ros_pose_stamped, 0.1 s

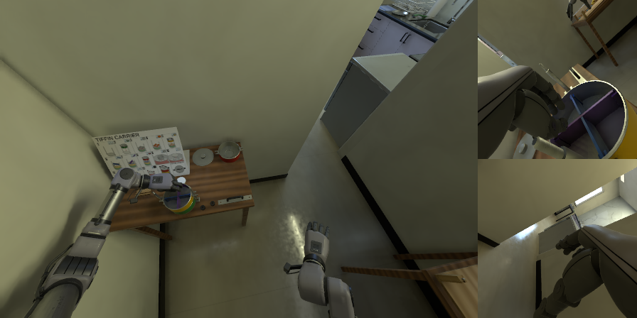R 362 -267 156, 25 -40 -88, 96 2 27, 96, tips 15 -12 123, 26 105 124, 5 106 125, -16 106 122, -40 102 103. L 456 381 132, 18 -25 -95, -28 91 -29, 13, tips 15 -33 123, 22 -61 125, 5 -61 125, -12 -42 58, -28 -39 52. Base. Head 12 58. Camera 228 14 886, 53 11 -84, 21 -98 0
right_pose: {position: {x: 0.3616, y: -0.2669, z: 0.1557}, orientation: {x: 0.699, y: 0.671, z: -0.049, w: 0.240}}
right_gripper: {position: 0.0960}
right_thumb: {thumb_x: 0.0150, thumb_y: -0.0121, thumb_z: 0.1231}
right_index: {index_x: 0.0259, index_y: 0.1054, index_z: 0.1244}
right_middle: {middle_x: 0.0050, middle_y: 0.1063, middle_z: 0.1253}
right_ring: {ring_x: -0.0161, ring_y: 0.1062, ring_z: 0.1217}
right_little: {little_x: -0.0397, little_y: 0.1020, little_z: 0.1032}
left_pose: {position: {x: 0.4557, y: 0.3811, z: 0.1319}, orientation: {x: -0.156, y: 0.975, z: -0.139, w: 0.072}}
left_gripper: {position: 0.0133}
left_thumb: {thumb_x: 0.0149, thumb_y: -0.0326, thumb_z: 0.1231}
left_index: {index_x: 0.0217, index_y: -0.0609, index_z: 0.1253}
left_middle: {middle_x: 0.0050, middle_y: -0.0609, middle_z: 0.1252}
left_ring: {ring_x: -0.0116, ring_y: -0.0418, ring_z: 0.0584}
left_little: {little_x: -0.0276, little_y: -0.0394, little_z: 0.0523}
base: {forward: 0.0000, left: 0.0000, turn_left: 0.000}
head: {pan: 0.206, tilt: 1.004}

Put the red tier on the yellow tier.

right_pose: {position: {x: 0.3618, y: -0.2669, z: 0.1557}, orientation: {x: 0.699, y: 0.671, z: -0.049, w: 0.241}}
right_thumb: {thumb_x: 0.0150, thumb_y: -0.0120, thumb_z: 0.1231}
left_pose: {position: {x: 0.4788, y: 0.3569, z: 0.1757}, orientation: {x: -0.182, y: 0.971, z: -0.138, w: 0.064}}
left_gripper: {position: 0.0214}
left_thumb: {thumb_x: 0.0148, thumb_y: -0.0277, thumb_z: 0.1234}
left_index: {index_x: 0.0222, index_y: -0.0645, index_z: 0.1250}
left_middle: {middle_x: 0.0050, middle_y: -0.0639, middle_z: 0.1250}
left_ring: {ring_x: -0.0116, ring_y: -0.0410, ring_z: 0.0633}
left_little: {little_x: -0.0276, little_y: -0.0385, little_z: 0.0572}
